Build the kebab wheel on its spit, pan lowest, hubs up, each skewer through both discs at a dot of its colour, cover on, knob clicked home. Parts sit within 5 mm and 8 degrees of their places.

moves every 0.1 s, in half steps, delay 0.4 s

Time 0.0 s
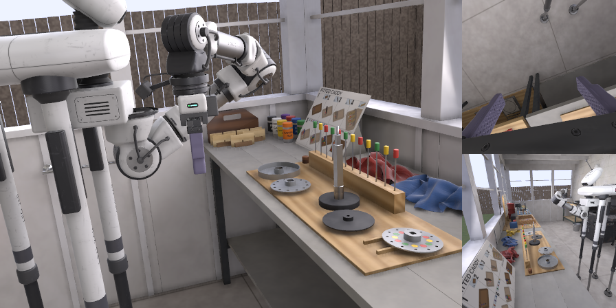C515 R482553441500600500487500599110e514517523

hold
B501502502
B504508505
B507516510
B510524516
B513531520
B515535523
B516538524
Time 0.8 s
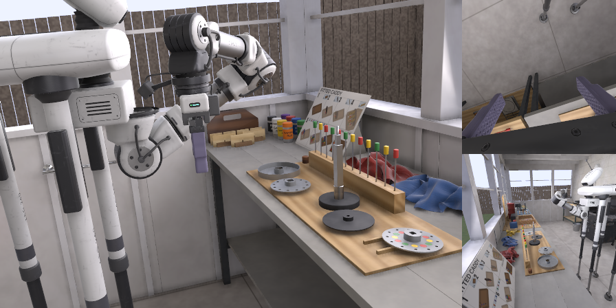C515 R483554444500600500486500599110e514517525

B516538525
B515537524
B514533522
B512528519
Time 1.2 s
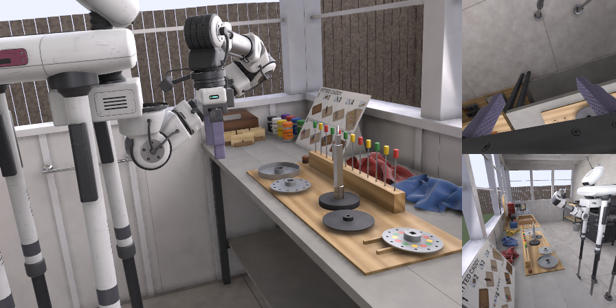C515 R491554469500600500479500598110e516517553

B509522515
B506515510
B503507505
hold
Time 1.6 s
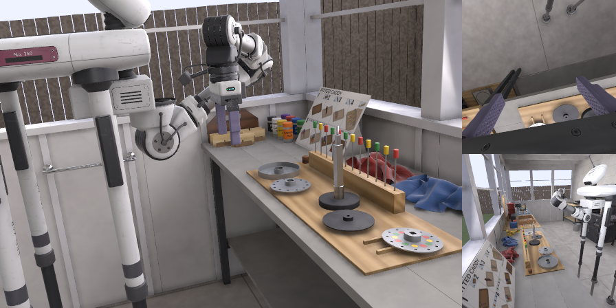C515 R496553490500600500473500596110e516517573

hold
hold
hold
E499500
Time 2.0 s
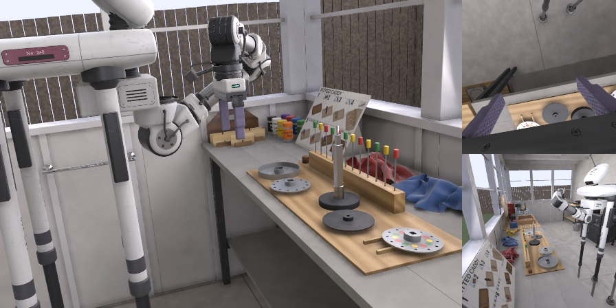C515 R498553499500600500471500596110e516517585

E486500
E461499
E435498
E425497
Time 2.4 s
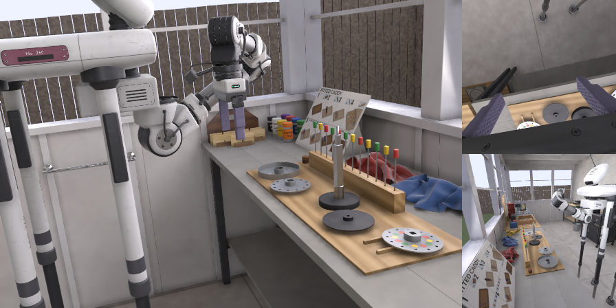C515 R498553499500600500471500596110e516517584

E438498
hold
hold
hold
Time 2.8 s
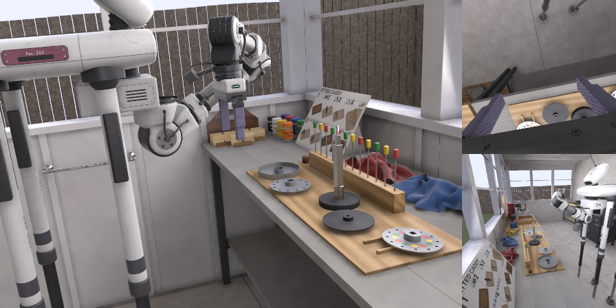C515 R498553499500600500471500596110e516517584

hold
hold
hold
hold
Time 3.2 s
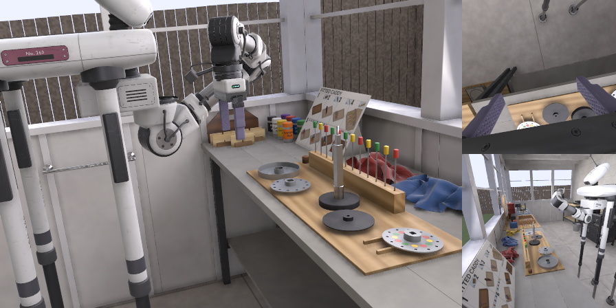C515 R498553499500600500471500596110e516517584

R505504517500494498460
R511508541501486496460
R520508567503476494460
R528504587504466491460
R532502600504456489473
R533502606503450486500
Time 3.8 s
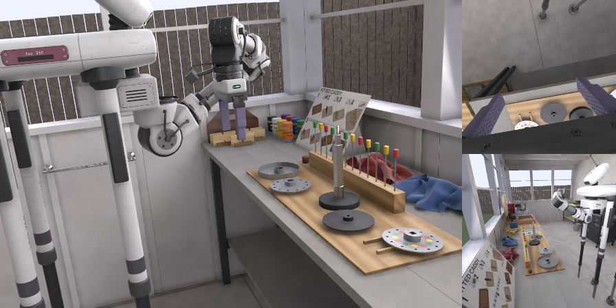C515 R499554501501600500468500595109e515517586

R535500608503446482500
R535500608502442480500
R533502608500438480500
R531504608498434477500
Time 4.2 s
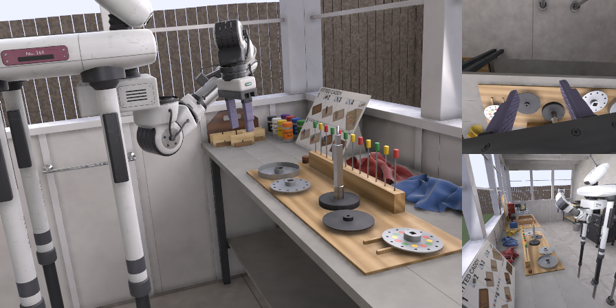C515 R506555524509600504439502579060e502521608

R531506606495434475500e390516563
R529508605493434474500e368500552
R525510602491434472500e370504543
R524512600489434471500e390522534
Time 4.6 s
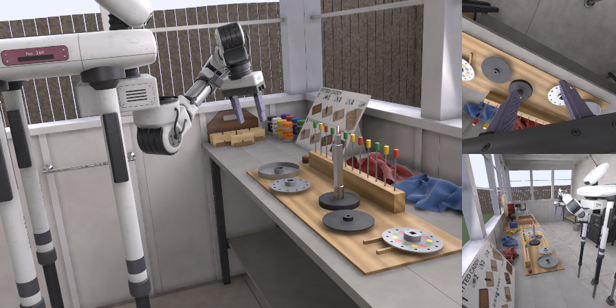C515 R513556548521597511411514543060e483525626

R524516598485436471500
R525518596484438468500
R521522595482438466500
R519524595480440466500
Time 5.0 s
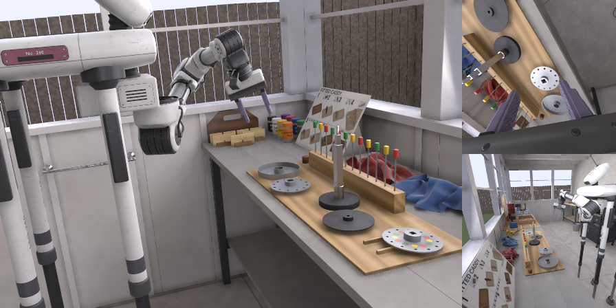C515 R518557567532593517406533500060e462526634

R519528595478442465500
R519532595476442465500
R519536595474444463500
R517542593473446462500
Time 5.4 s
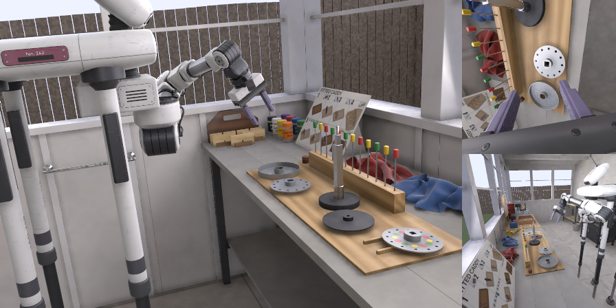C515 R522562589544587523427550453060e441536639

R515548592471448462500
R515554592469450462500
R515560590469454462500
R515566584470458464500
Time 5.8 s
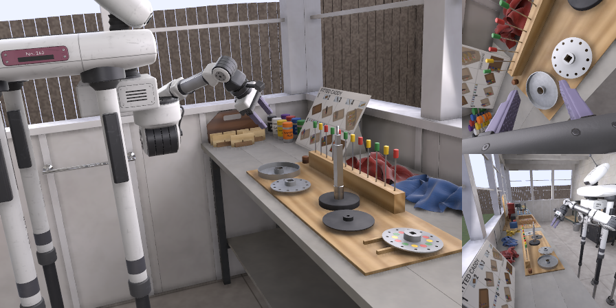C515 R526569610555578529469552420060e425551641

R514574578470462466500
R515580570472468466500
R518584558475472471500
R518584544480476476500
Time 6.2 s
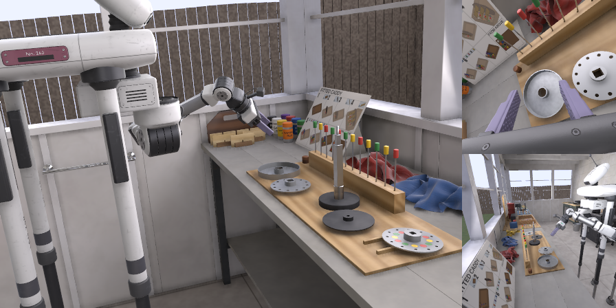C515 R529581630564568534514534407060e414574637

R515568527485484483500
R514546513490492490500
R507524503
R504508501
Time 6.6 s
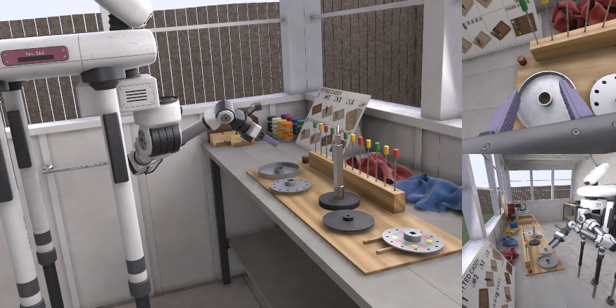C515 R532599645571560538541508409060e409600628

hold
R500500498500500500500
R500502500500500500497
R506516503
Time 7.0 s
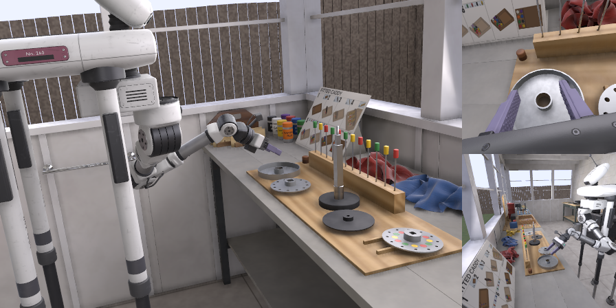C515 R534607648572557538547500411060e409611621

R511534508
R516550511
R516558511
R513554508
R507546505
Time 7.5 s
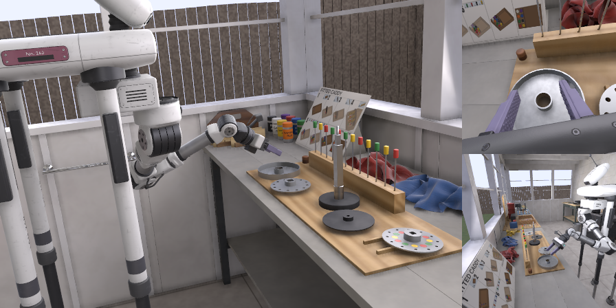C515 R534608648572557538547500412057e410612621

R504538503
R502532502
R500518500
hold
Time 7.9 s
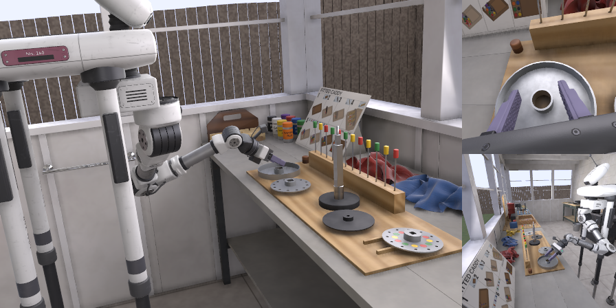C515 R538621650573557538546500411057e411618616

R500500500
R500500500500500500471
hold
hold
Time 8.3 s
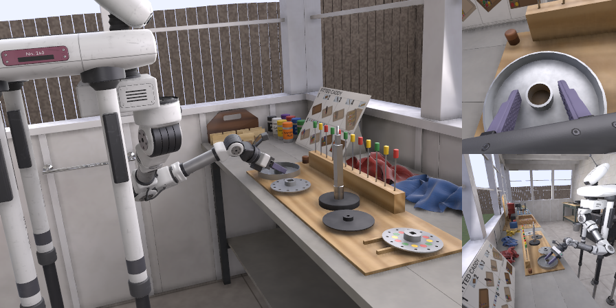C515 R538626650572557538546500411057e411620614

hold
hold
hold
R500498500
R500482498
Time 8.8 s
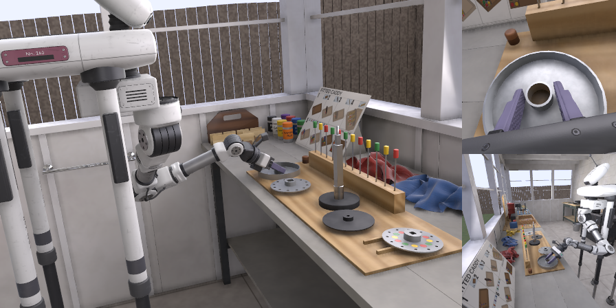C515 R538626650573557538546500411038e410620614

R503462494
R508438481
R510420467
R517410454500504500500
R520408447500510500500
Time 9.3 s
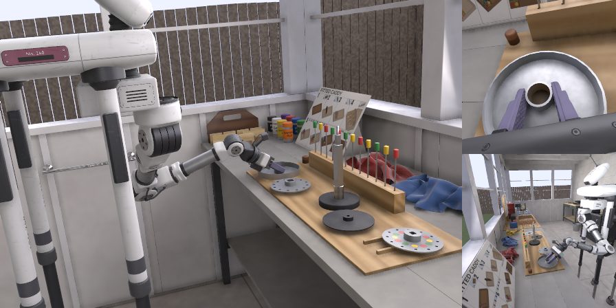C515 R538624650572558538547500411038e411619616

R524410439500512498500e538448548
R526412436500514498500
R529416432500516500500
R529420430500518500500
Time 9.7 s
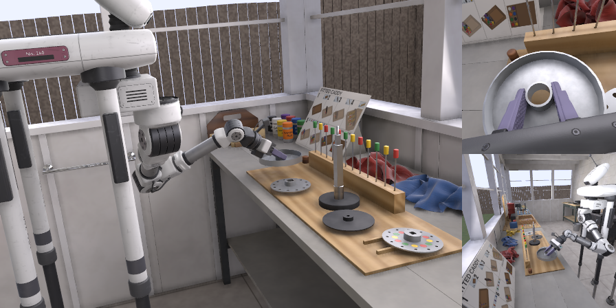C515 R541607642573558536545500411038e418611625

R530424426500520498500
R531426422500520498500
R534430419500520498500
R534436415500520500500
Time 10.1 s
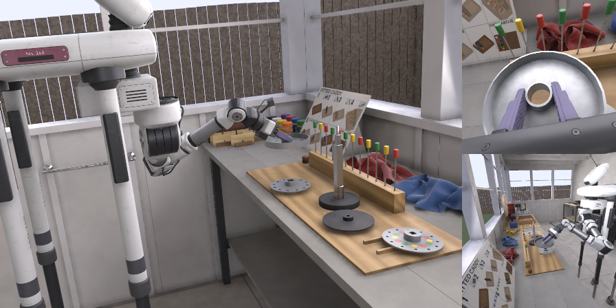C515 R546590630576558529536500407038e426602633

R535442411500518500500
R537446409500518498500
R538454407500518498500
R539462403500516500500
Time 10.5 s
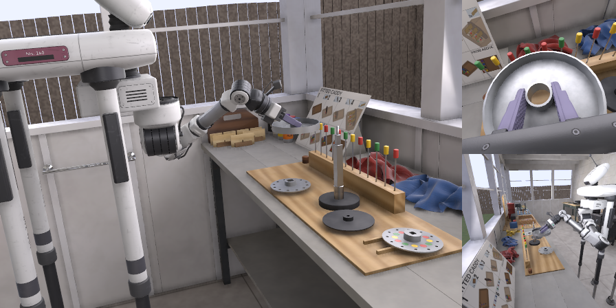C515 R553574613580557518522500402038e440589639

R539474400500514500500
R539484400500512498500
R538496405500508498500
R532508415
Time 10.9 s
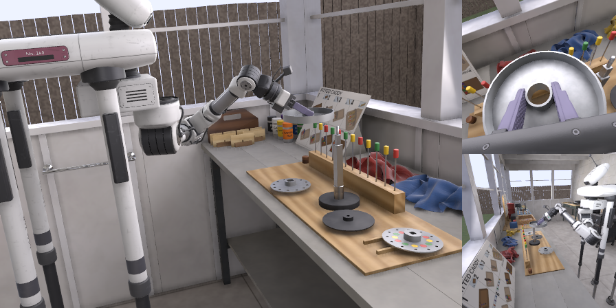C515 R562562591582558506507500400038e462574641

R522516437500502500500
R514516460
R505510483
hold
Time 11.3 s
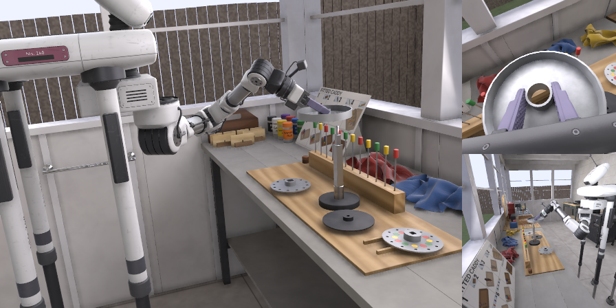C515 R571560570582557500500500400038e481567635

hold
hold
R509510504500500498500
R519526508
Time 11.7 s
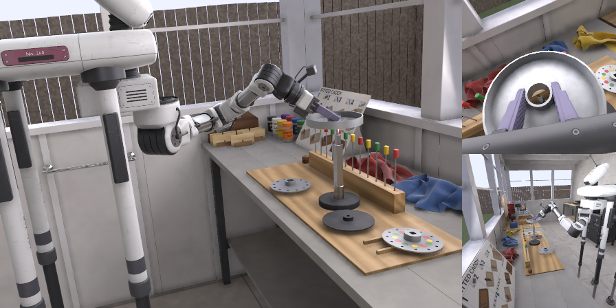C515 R574563562582558499499500400038e485567633

R515548507
R504564503
R498560500
R498546500
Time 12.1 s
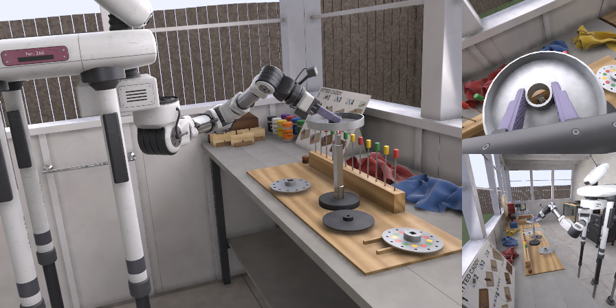C515 R576565563582557499499500400038e485569633

R500538500
R500536500498500500500
R500536500
R498534500
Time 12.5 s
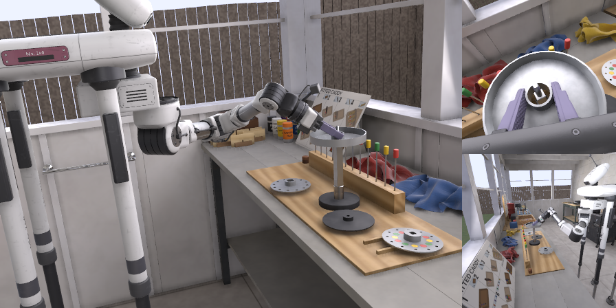C515 R576577563582557500499500400038e483576634

R498520500
hold
hold
hold
